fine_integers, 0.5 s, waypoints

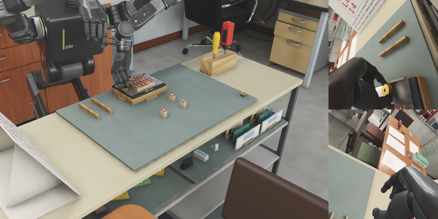R 609 -102 322, 0 0 -100, 100 0 0, 21, tips 15 22 124, 15 72 126, 6 43 74, -10 40 66, -22 39 60. L 500 47 64, 28 20 -94, -58 82 0, 9, tips 16 -30 124, 16 -63 125, 6 -44 65, -9 -40 58, -21 -40 53. Base. Camera 1717 -582 793, -71 48 -52, 54 84 4
60873,-10176,32242,-22152,-22262,58,2111,1496,2155,12414,1502,7187,12568,608,4343,7425,-953,4028,6606,-2158,3885,5970,50023,4734,6420,-8468,26742,1525,857,1557,-2994,12428,1605,-6350,12505,628,-4352,6498,-941,-4046,5800,-2136,-4035,5280,0,0,0

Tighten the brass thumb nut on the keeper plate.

60851,-10206,32295,-22117,-22283,-63,2169,1507,2118,12409,1485,7199,12565,669,4315,7320,-960,4007,6594,-2143,3886,5981,49968,4781,6503,-324,27948,12,0,1737,-4962,11803,1862,-4589,11902,628,-4452,6298,-1004,-4317,5543,-2136,-4135,5080,16,4,-1
